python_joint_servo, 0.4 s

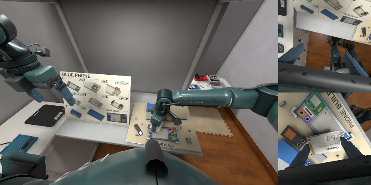R joints 83 26 -104 108 -101 76 23, 384 -60 60, 0 0 -100, -88 47 0, 84. L joints 102 83 -73 131 -69 110 -127, 290 324 305, 1 -1 -100, 0 -100 1, 110. Torso joints 468. Base. Camera 112 11 542, 73 9 -68, 13 -99 0
right.servo_j([1.456, 0.450, -1.819, 1.884, -1.770, 1.320, 0.395])
right.gripper.move(0.084)
left.servo_j([1.784, 1.447, -1.270, 2.290, -1.197, 1.923, -2.225])
left.gripper.move(0.110)
torso.move(0.468)
base.move(0.000, 0.000, 0.000)

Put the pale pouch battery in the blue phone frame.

right.servo_j([1.393, 0.509, -1.779, 1.967, -1.830, 1.369, 1.147])
right.gripper.move(0.080)
